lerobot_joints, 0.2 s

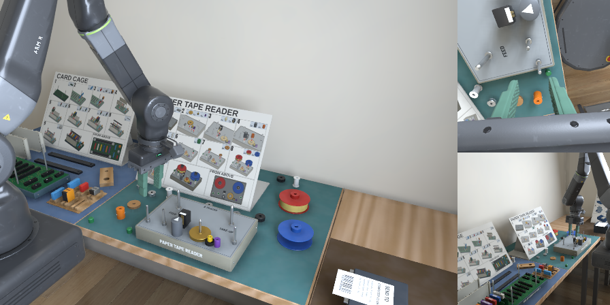R joints 17 39 111 12 31 72, 384 -140 890, 1 11 -99, -99 16 1, 41. Torso joints 510. Base. Camera -280 -650 1389, 82 37 -43, 42 -91 4
{"j1.pos": 16.8, "j2.pos": 38.8, "j3.pos": 111.4, "j4.pos": 11.8, "j5.pos": 31.4, "j6.pos": 72.4, "grip.pos": 37, "t1.pos": 509.9, "forward.pos": 0.0, "left.pos": 0.0, "turn_left.pos": 0.0}

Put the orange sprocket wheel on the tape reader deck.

{"j1.pos": 13.8, "j2.pos": 39.5, "j3.pos": 109.9, "j4.pos": 13.9, "j5.pos": 35.6, "j6.pos": 53.9, "grip.pos": 37, "t1.pos": 509.9, "forward.pos": 0.1, "left.pos": -0.1, "turn_left.pos": 0.0}
